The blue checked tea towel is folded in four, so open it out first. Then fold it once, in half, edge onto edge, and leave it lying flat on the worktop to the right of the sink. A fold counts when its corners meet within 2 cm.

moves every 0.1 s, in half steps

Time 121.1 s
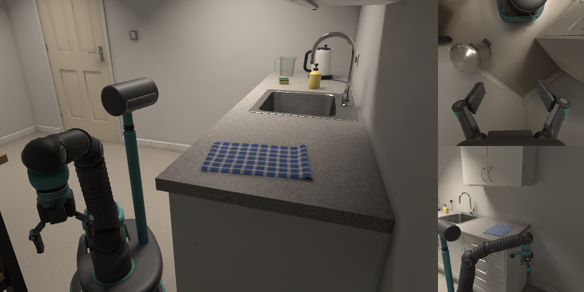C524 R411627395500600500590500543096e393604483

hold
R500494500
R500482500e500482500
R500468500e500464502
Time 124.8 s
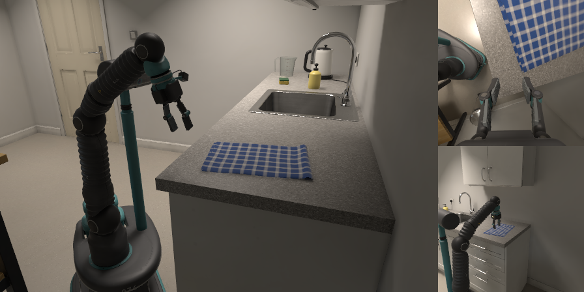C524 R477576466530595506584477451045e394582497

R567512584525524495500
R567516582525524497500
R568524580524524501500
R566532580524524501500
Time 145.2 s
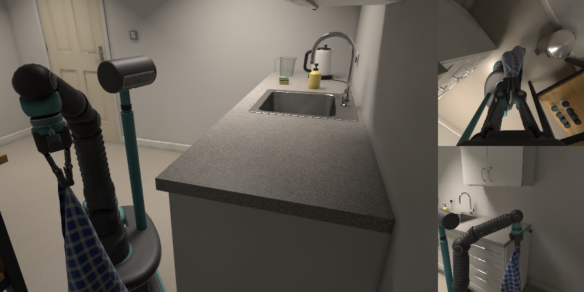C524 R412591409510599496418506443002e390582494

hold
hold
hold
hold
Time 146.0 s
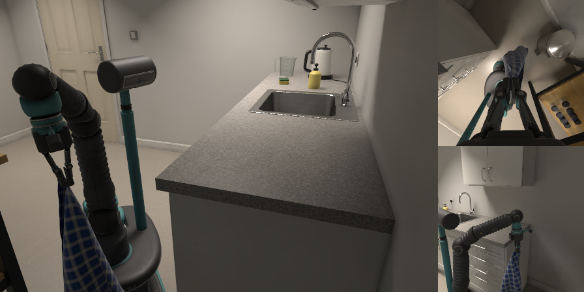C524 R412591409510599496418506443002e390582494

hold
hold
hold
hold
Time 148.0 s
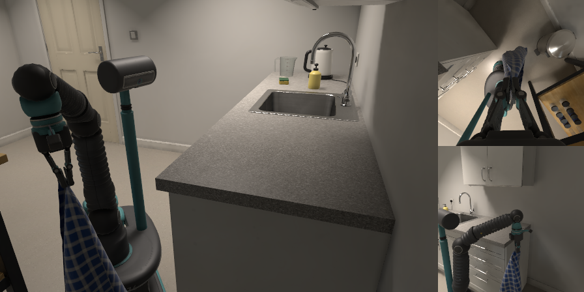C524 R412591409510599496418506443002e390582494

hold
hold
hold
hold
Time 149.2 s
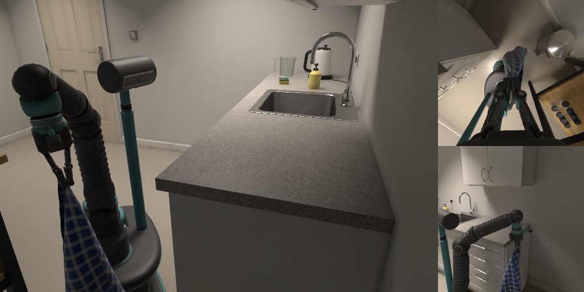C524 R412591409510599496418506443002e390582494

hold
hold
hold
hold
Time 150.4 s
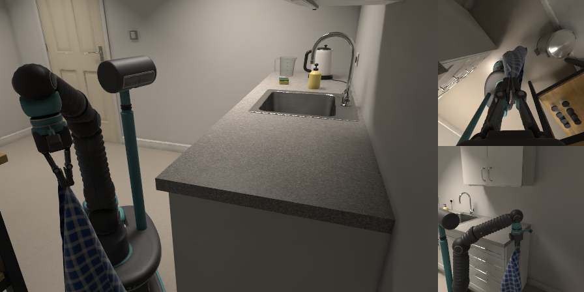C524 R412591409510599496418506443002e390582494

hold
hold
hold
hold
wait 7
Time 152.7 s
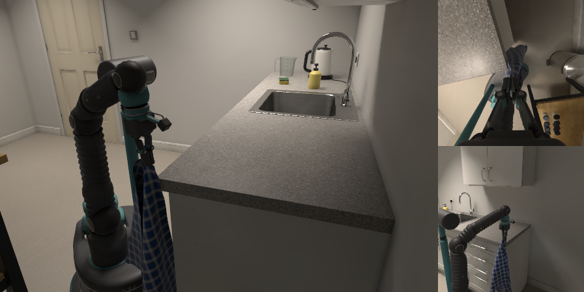C524 R456593442508600504449507414002e390581499

R588500565503468494500
R588500563503470494500
R588500563501470492500
R590500563501470492500
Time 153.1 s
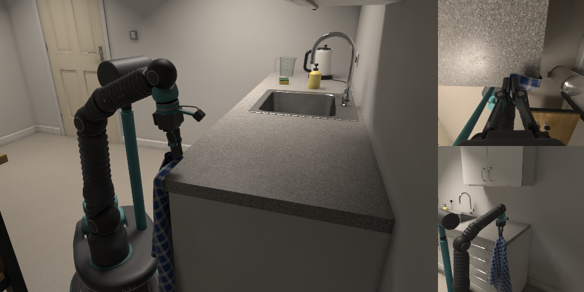C524 R475593456511599506470509405002e395582496

R590500565499472492500
R590502563499474492500
R588500563499476490500
R588500563498478488500
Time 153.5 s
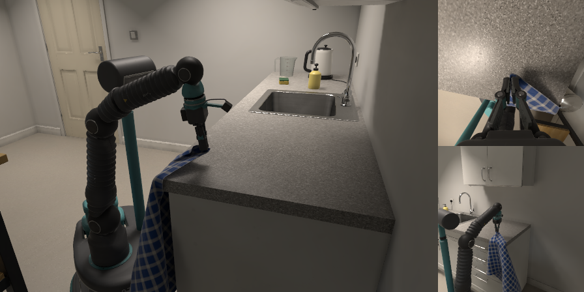C524 R494593470515599507489509401002e405583494

R588500565498478486500
R588500565498480486500
R588500563498482484500
R588500565498482482500
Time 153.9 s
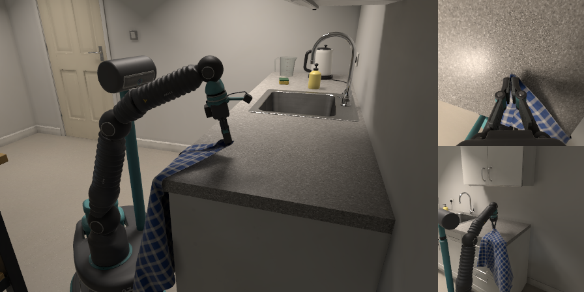C524 R511593482523597507502507400002e416585494

R586502564499484480500
R588502565499486478500
R588502565501486478500
R588502567501488476500
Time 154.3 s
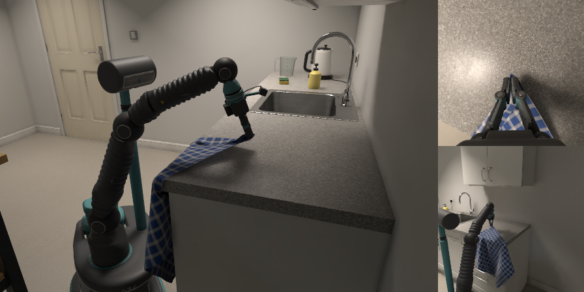C524 R532594497537592510516504401002e426588497

R586502564502490474500
R586502564502490474500
R588504565504490474500
R588504567504492472500
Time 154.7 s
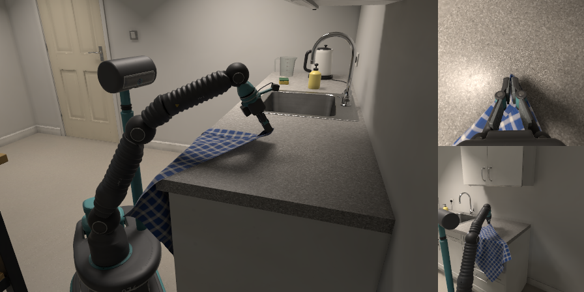C524 R551595512553584514523502403002e435592501

R586504564504494468500
R588506565505494466500
R588508563507494467500
R588512563507496467500
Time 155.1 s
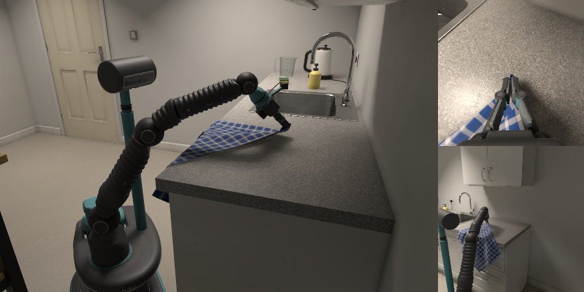C524 R570597526570569519527500404002e442596505

R586514562507498465500
R583516560505498464500
R575518553505498466500
R566518546504500468500
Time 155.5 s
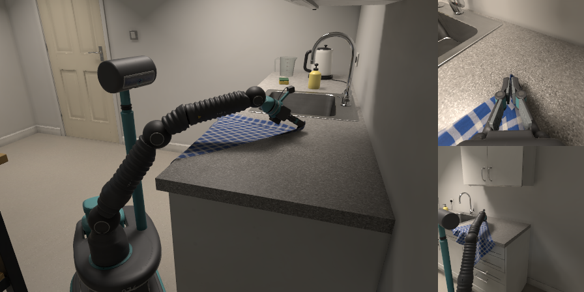C524 R588600538584550523528496404002e447600509

R553514540504500472500
R540512530503500478500
R522506515502500486500
hold
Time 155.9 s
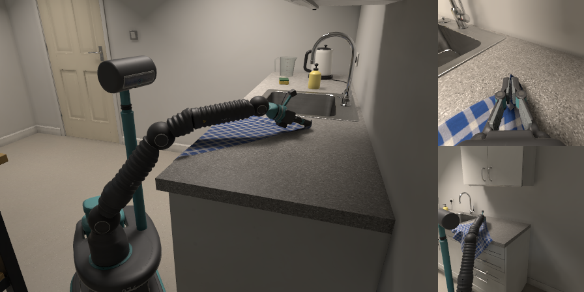C524 R595602543590538523527494404002e450602512

R500504500
hold
hold
hold
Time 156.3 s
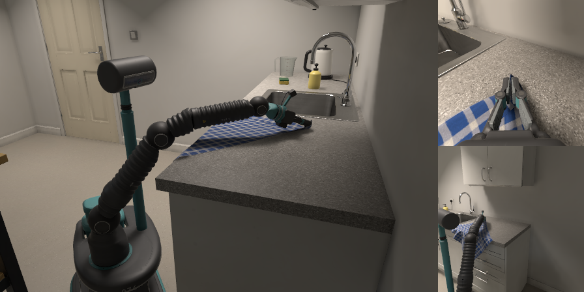C524 R595602543590537523527494404002e450602512

hold
hold
hold
hold
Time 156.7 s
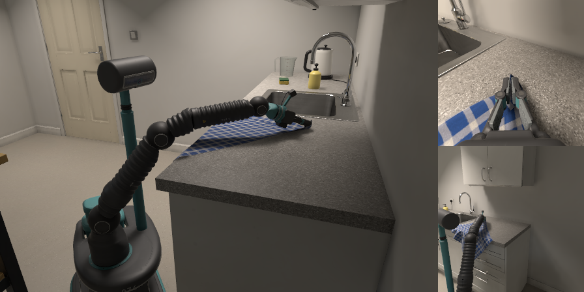C524 R595602543590537523527494404002e450602512

hold
hold
hold
hold
hold
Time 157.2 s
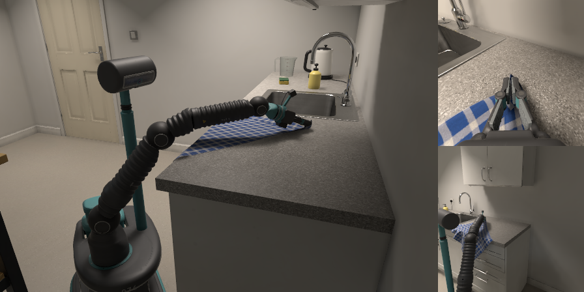C524 R595602543590537523527494404002e450602512

hold
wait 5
R489488490499500506500
R475470478499500510500
R462454469498500514500
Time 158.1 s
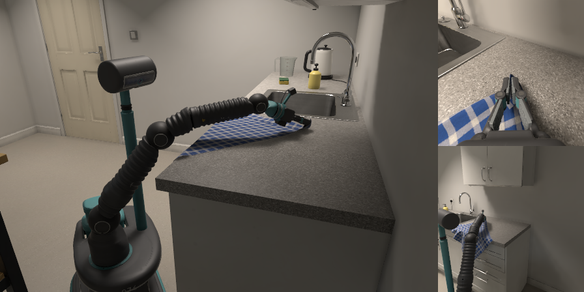C524 R592599542589540523527495404002e449601511

R455444463498500516500
R447438456496500516500
R440432449496500514500
R437432445496502514500
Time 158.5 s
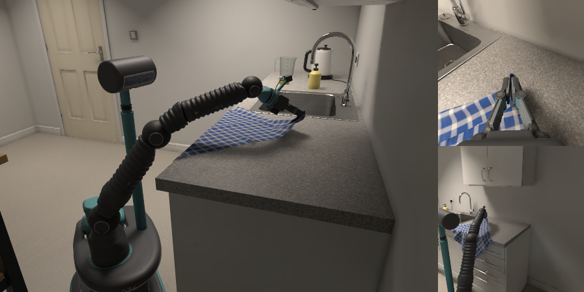C524 R581586533584550522528496404002e447599508

R433436442496504512500
R434444440496506512500
R430444436496506512500
R432448434494508511500
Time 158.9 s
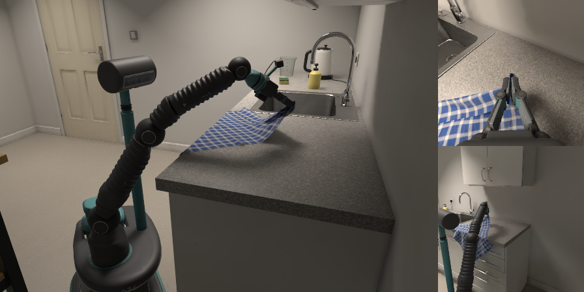C524 R567573520580557518525496403002e442596504

R433448432495510509500
R433452432497510508500
R433454428497510506500
R431456426495512505500
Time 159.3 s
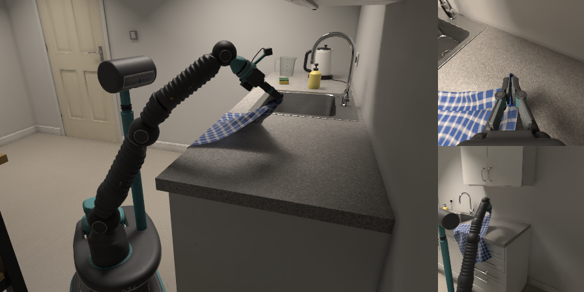C524 R552563505578562511518494402002e437593499

R433460426495514505500
R432462424497514506500
R432466420499514506500
R432472420499516506500
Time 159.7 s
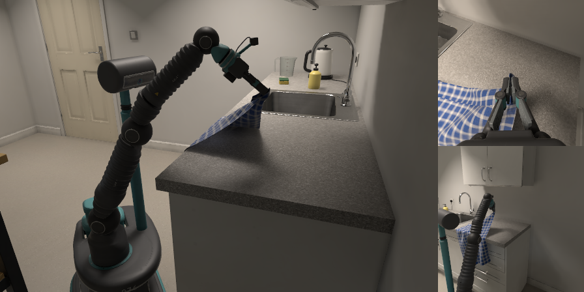C524 R538554489576565502509493401002e433591495

R431478418499518508500
R431486416499520510500
R433492414499520510500
R433496414499522510500
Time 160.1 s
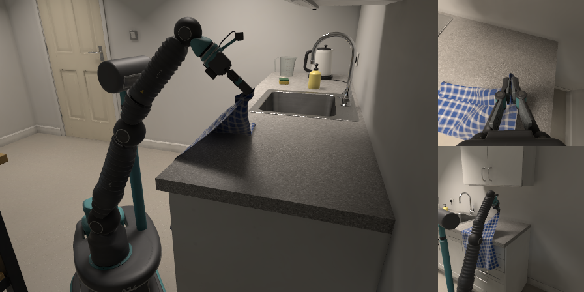C524 R523551471572569492496493400002e428589490

R435500412501522510500
R438502411501524510500
R438500409501524508500
R440500409501524506500
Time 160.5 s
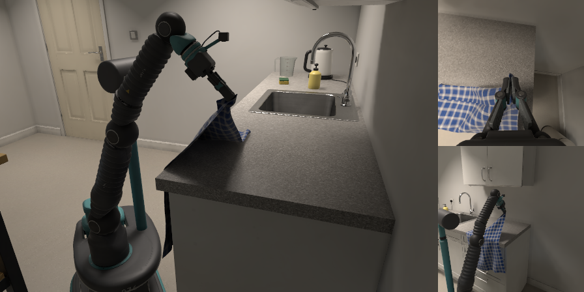C524 R509550452565574482480493402002e424589484

R440500409499526504500
R438500409499526504500
R438500409500526502500
R440502407500526502500
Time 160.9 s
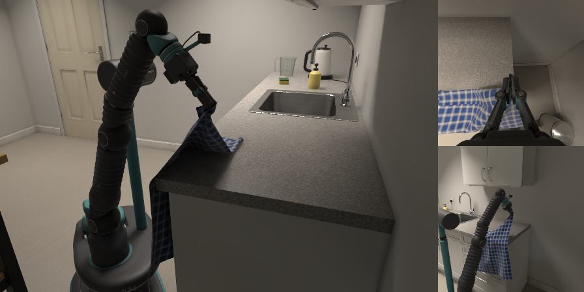C524 R497550435559576472465493407002e419588479

R437498413498526500500
R437502413500526500500
R433500414500526500500
R433506412500524500500
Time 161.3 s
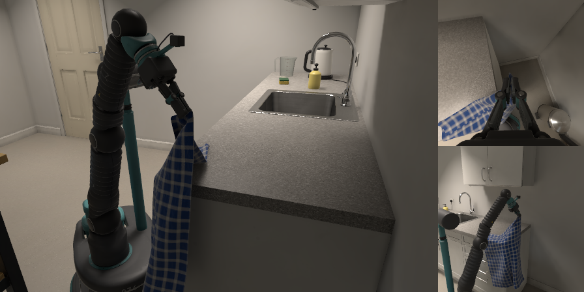C524 R481551414552576461446494416002e415588473

R433512416502524500500
R431518418504524501500
R435526418504524501500
R432530420504522501500
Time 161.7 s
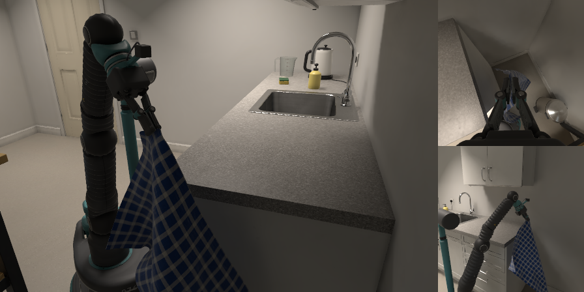C524 R467555396545577455433496426002e409588469

R432532424504520503500
R432538424506520503500
R431542428506518503500
R428546434503516505500
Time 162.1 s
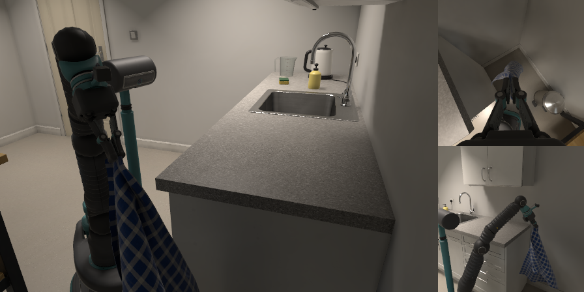C524 R452563380538579452423498436002e404588467

R425550445505514507500
R420552467507512507500
R415554490511510508500
R412548520513508510500
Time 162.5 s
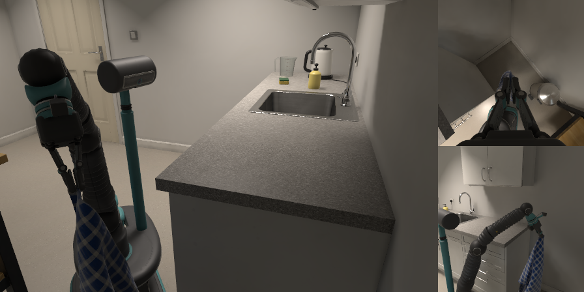C524 R435574372530584454418498443002e397586471

R414546541515506510500
R419544558515506510500
R428546567514504512500
R445544579515502510500
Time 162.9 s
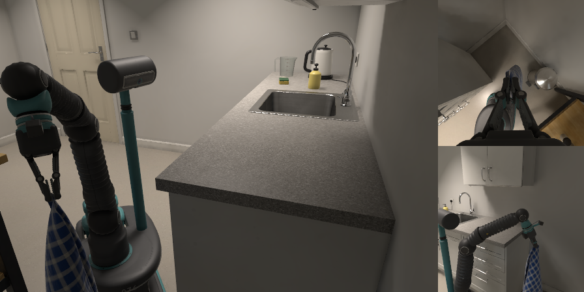C524 R417584383522590462416498446002e391582487

R462542588515500508500
R483536593515498506500
R502530591514494502500
R515524581512492500500
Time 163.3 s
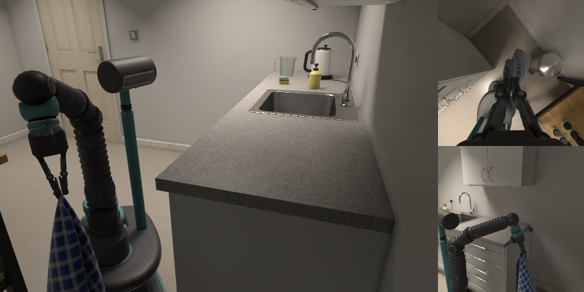C524 R413593402520594471417500444002e388582504

R521518569510492497500
R521512553508494497500
R517508541505494497500
R509504521
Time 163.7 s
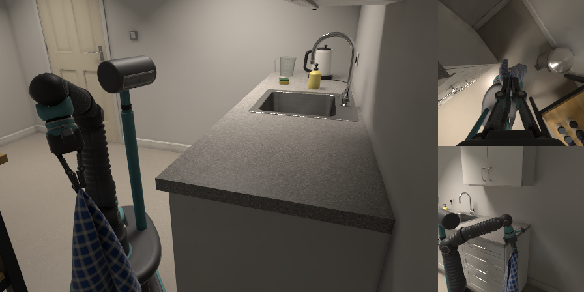C524 R417596414522595478420505440002e386582513

hold
R500500500
hold
hold
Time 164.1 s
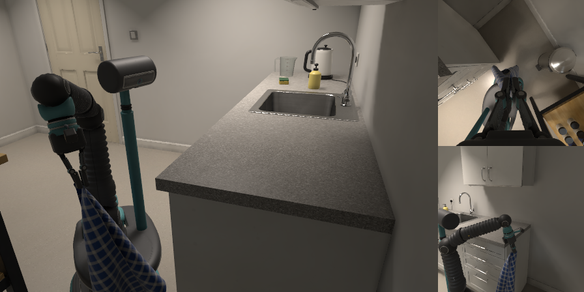C524 R417596416523595478421505440002e386582514

hold
hold
hold
hold
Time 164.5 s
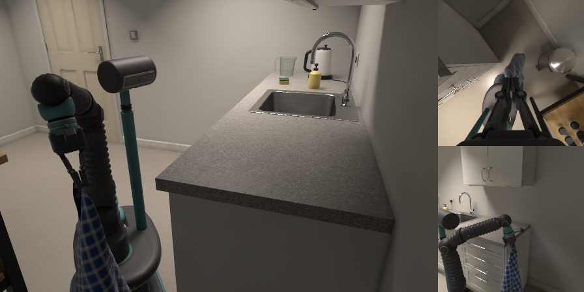C524 R417596415523595478421505440002e386582514

hold
hold
hold
hold
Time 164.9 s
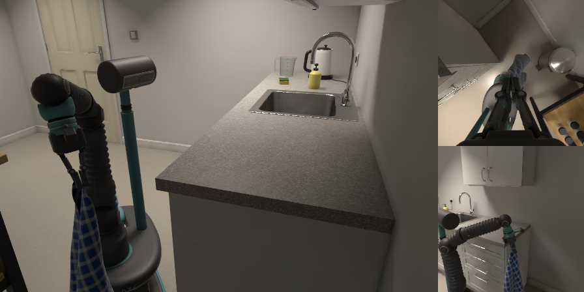C524 R417596415523595478421505440002e386582514

hold
hold
hold
hold
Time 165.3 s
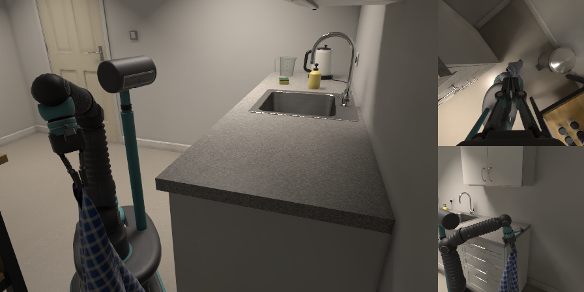C524 R417596415523595478421505440002e386582514

hold
hold
hold
hold
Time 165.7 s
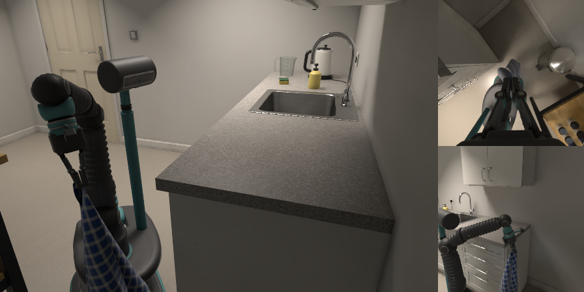C524 R417596415523595478421505440002e386582514

hold
hold
hold
hold
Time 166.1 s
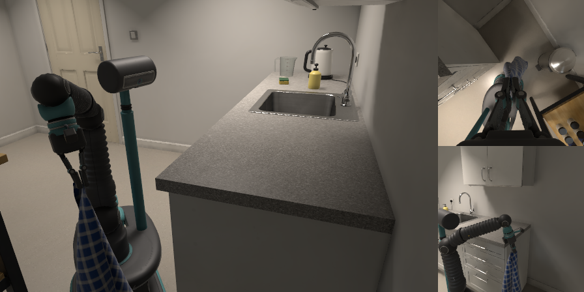C524 R417596415523595478421505440002e386582514

hold
hold
hold
hold
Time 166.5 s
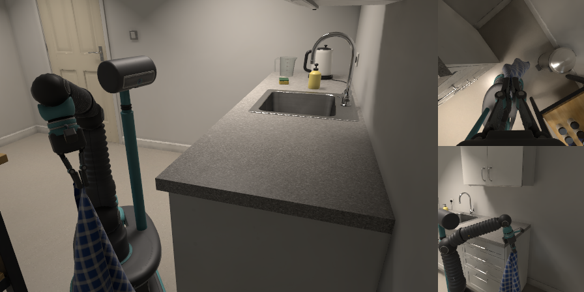C524 R417596415523595478421505440002e386582514

hold
hold
hold
hold
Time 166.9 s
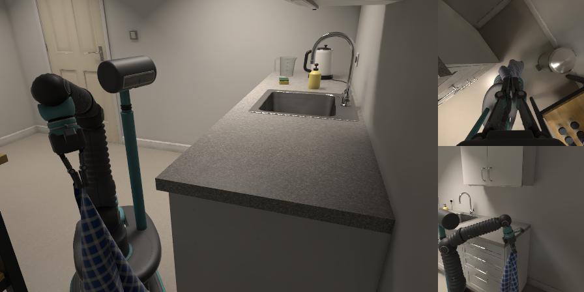C524 R417596415523595478421505440002e386582514

hold
hold
hold
hold
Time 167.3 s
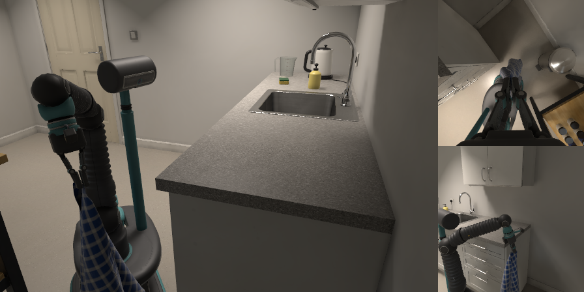C524 R417596415523595478421505440002e386582514

hold
hold
hold
hold
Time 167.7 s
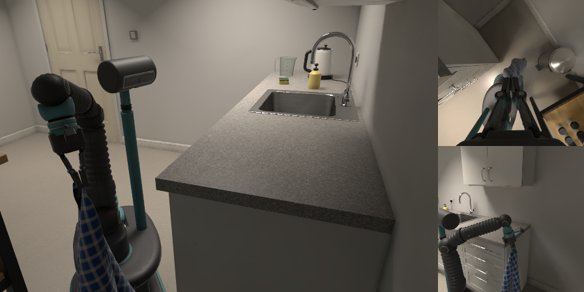C524 R417596415523595478421505440002e386582514

hold
hold
hold
hold
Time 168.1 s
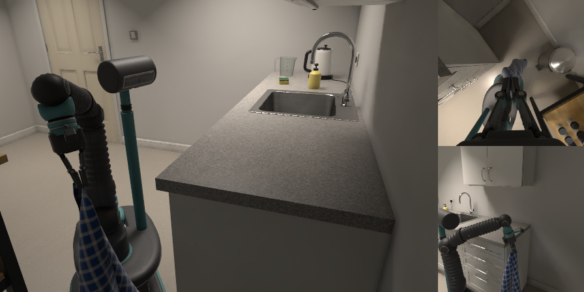C524 R417596415523595478421505440002e386582514

hold
hold
hold
hold
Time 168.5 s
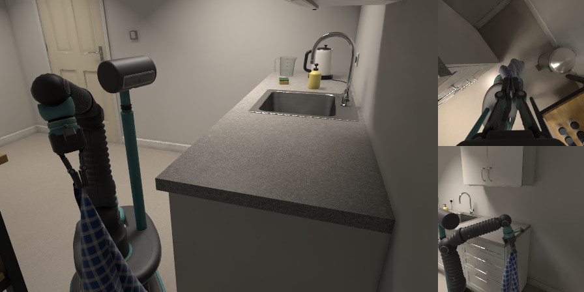C524 R417596415523595478421505440002e386582514

hold
hold
hold
hold
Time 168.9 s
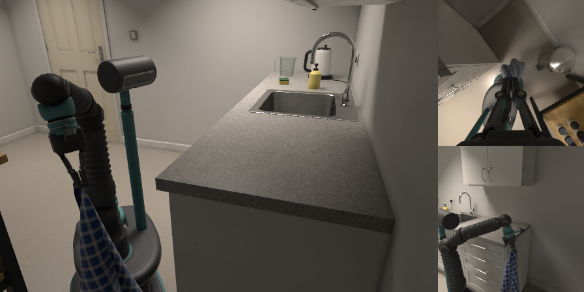C524 R417596415523595478421505440002e386582514

hold
hold
hold
hold
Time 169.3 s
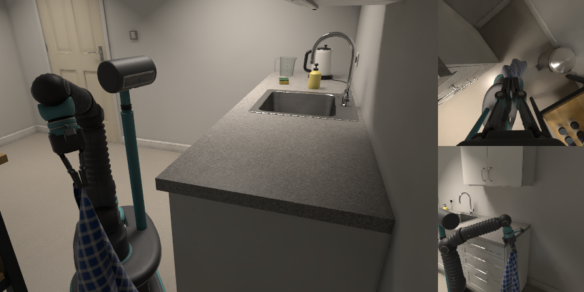C524 R417596415523595478421505440002e386582514

hold
hold
hold
hold
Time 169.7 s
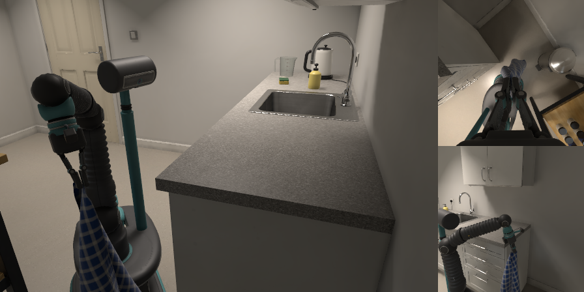C524 R417596415523595478421505440002e386582514

hold
hold
hold
hold
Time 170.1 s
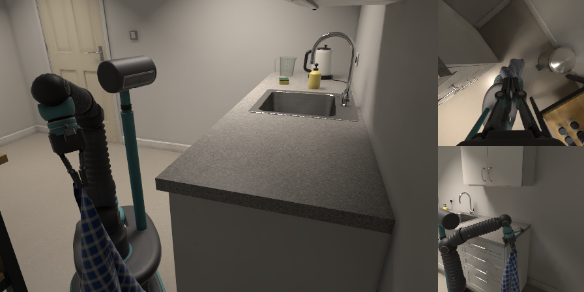C524 R417596415523595478421505440002e386582514

hold
hold
hold
hold
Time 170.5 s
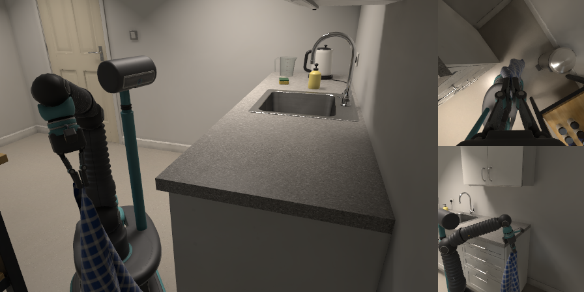C524 R417596415523595478421505440002e386582514

hold
hold
hold
R519502511500498500500
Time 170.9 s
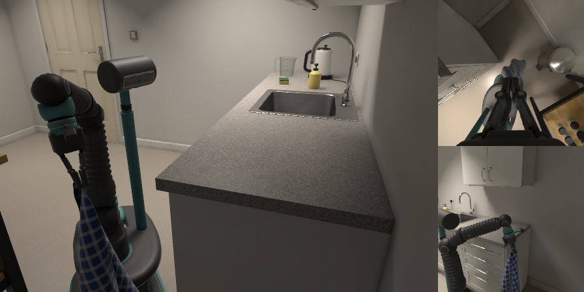C524 R417596415523595478421505440002e386582514

R539506522498496500500
R556510532496492497500
R567512540495490495500
R578512547495488493500
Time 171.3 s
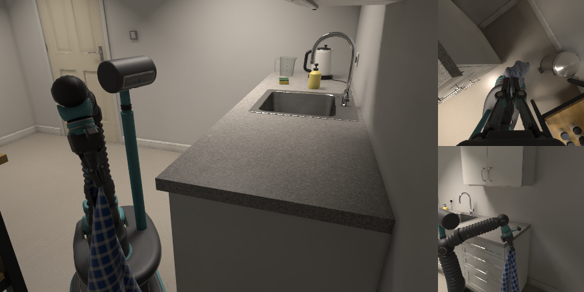C524 R429598422525594476424504436002e382583517

R586512552497484494500
R591510557497478494500
R592508561499472492500
R592506563499468492500
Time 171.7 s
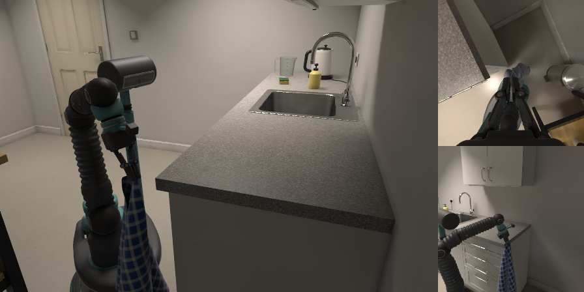C524 R448601434532592478435505425002e376584518

R592502563501468494500
R590500565503468494500
R590500565505466495500
R590500565505468493500
